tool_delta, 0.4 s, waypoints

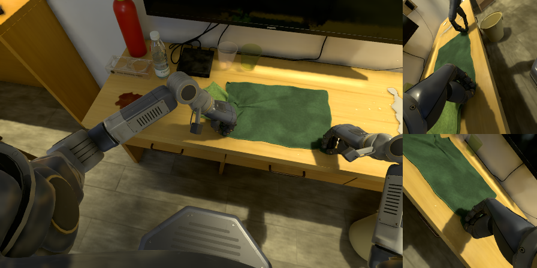R 409 589 289, 0 100 1, -15 -1 99, 4, tips 15 38 123, 21 57 125, 4 58 125, -12 58 121, -28 60 109. L 70 588 353, 1 100 1, -100 1 -7, 1, tips 13 -40 123, 21 -57 126, 4 -57 125, -12 -57 122, -28 -59 109. Camera 1104, 0 86 50, 100 0 0

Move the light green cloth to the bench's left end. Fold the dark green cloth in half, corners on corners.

R500489503501500500496t501505498i500496499m500498499r500495500l500494500 L510510504499501500507t504507502i500501500m500500500r500500500l500500500
